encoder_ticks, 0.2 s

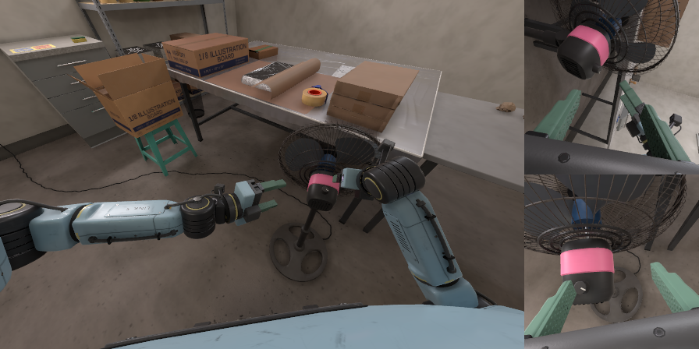R joints 4 27 -6 137 4 -103 35, 405 -323 799, 60 -25 -76, -34 -94 4, 90. L joints 62 33 -98 117 -12 -21 -16, 381 -85 807, 37 -89 -27, 10 -25 96, 72. Torso joints 165. Camera 100 -10 1197, 68 -9 -73, -13 -99 0
2088,2351,1978,3609,2095,881,2449,90,2749,2426,936,3378,1911,1811,1865,72,165

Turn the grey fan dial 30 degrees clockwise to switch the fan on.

2023,2397,2103,3653,2187,889,2420,90,2749,2426,936,3378,1911,1811,1865,90,165
